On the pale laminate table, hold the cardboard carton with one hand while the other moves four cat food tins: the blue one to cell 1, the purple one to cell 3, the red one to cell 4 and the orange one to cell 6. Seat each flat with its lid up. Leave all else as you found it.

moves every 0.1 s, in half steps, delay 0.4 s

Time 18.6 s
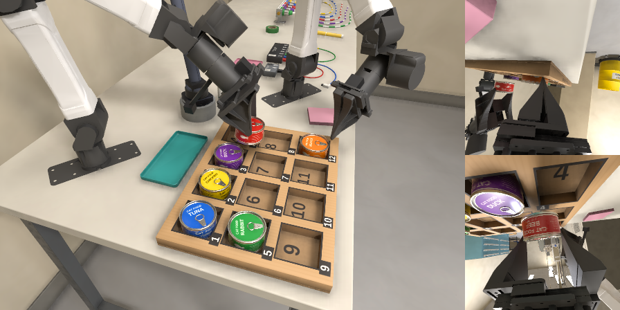C541 R514594391577562485517503598065 L560610389439557445563493423000

R501538518495490507500
R505536509493496507500
R505522505
hold
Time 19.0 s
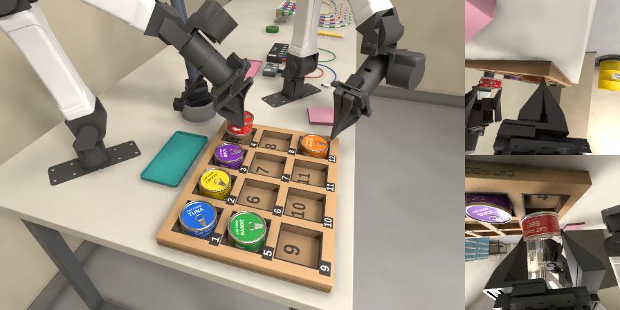C541 R510596401575566497499505600065 L560610389439557445563493423000

R506502501
hold
R508500503
R523492508499500494500
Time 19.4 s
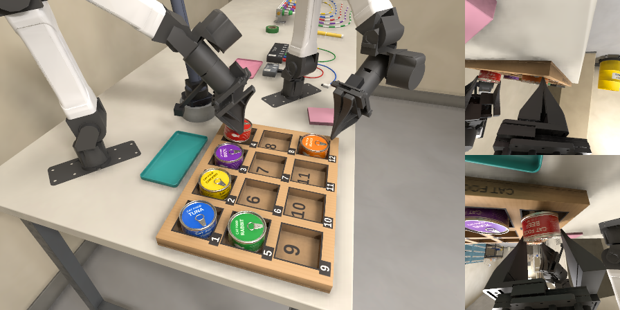C541 R510602402572569497497508600065 L560610389439557445563493423000

R534484512500500488500
R527490509503498484500
R510496502507498481500
R502502498512498476500
R498498498515498474500
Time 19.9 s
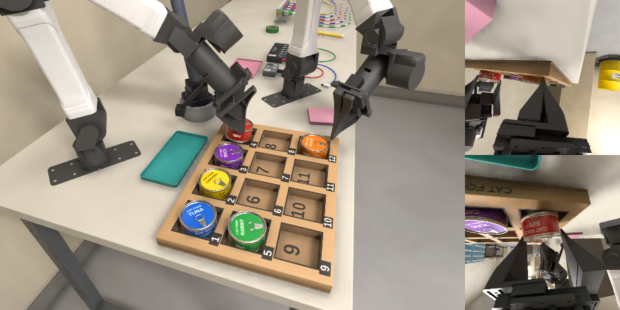C541 R511602402572569497497508600065 L560610389439557445563493423000

R497500495512500478500
R493508495
R492508497
R494508497
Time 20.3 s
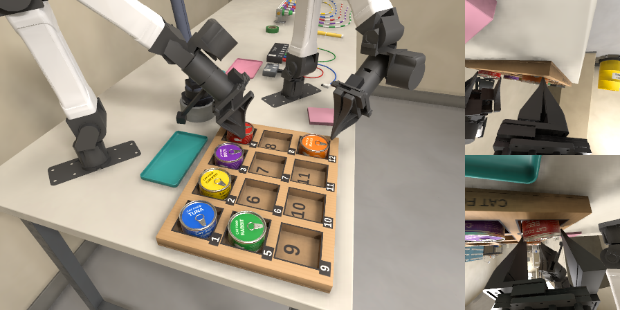C541 R511605402578563500497504600065 L560610389439557445563493423000

hold
R494508497
R494508497502500502510
hold
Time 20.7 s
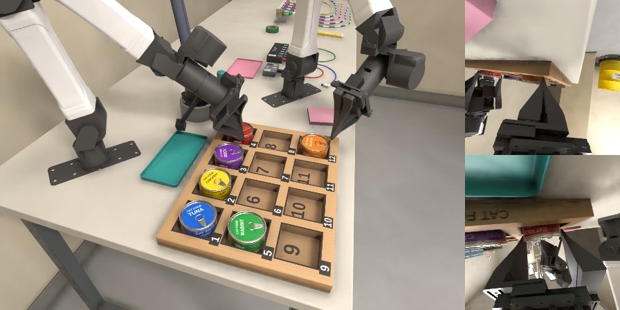C541 R510605402583556502497501600065 L560610389439557445563493423000

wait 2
R494504499
R500480500502498500500
R508454499
R536444492498492498500
R566450481496482497500
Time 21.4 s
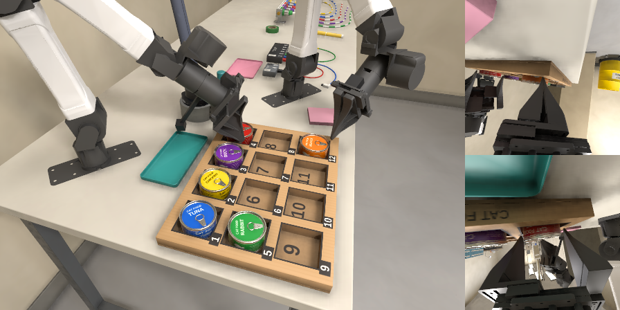C541 R510605401583556502497501600075 L560610389439557445563493423000

R592466473496476497500
R603482469496472499500
R601498467495472503500
R596508464495472507500
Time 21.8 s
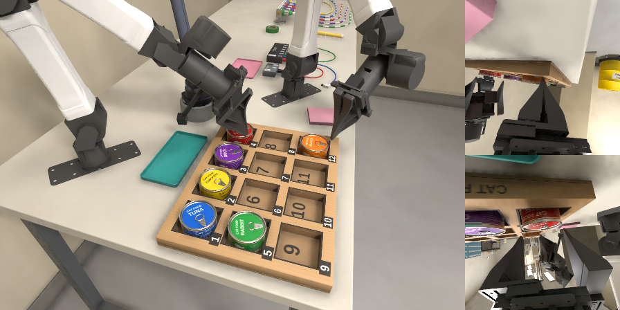C541 R514599400582556504494502600075 L560610389439557445563493423000

R592510463495472507500
R589508465495474505500
R578516471497478506500
R563530476497482506500
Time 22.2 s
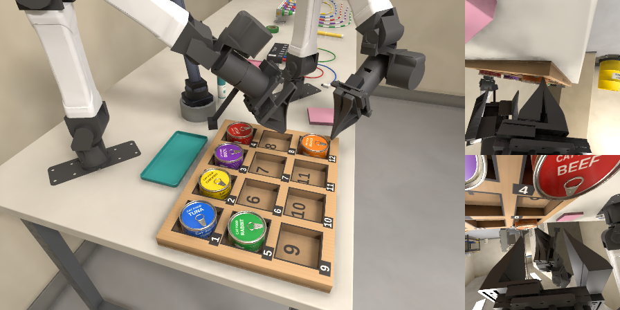C541 R533595394581556518476505597075 L560610389439557445563493423000

R533550483499488506500
R510564490499494506500
R501558496
R498544498
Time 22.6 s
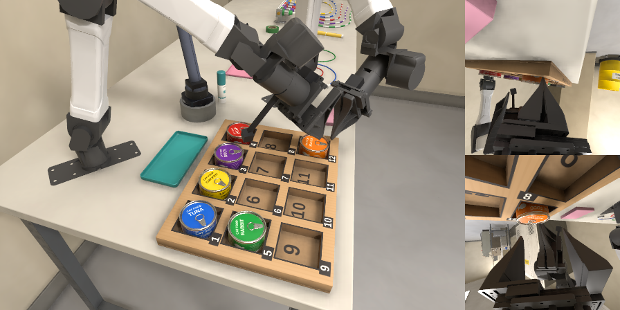C541 R550596389576558529460507591075 L560610389439557445563493423000

R497532495
hold
hold
hold
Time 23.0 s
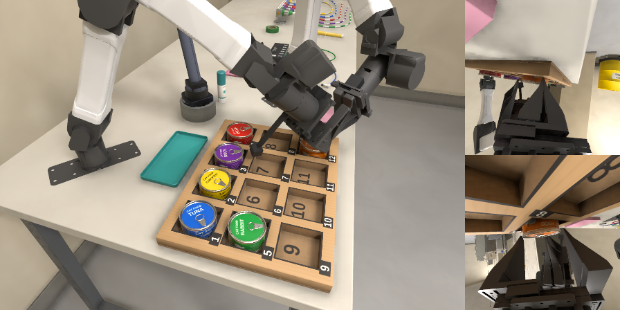C541 R553604387574559531457507590075 L560610389439557445563493423000

R494520497499498504480
hold
hold
hold
R498498498502500500500
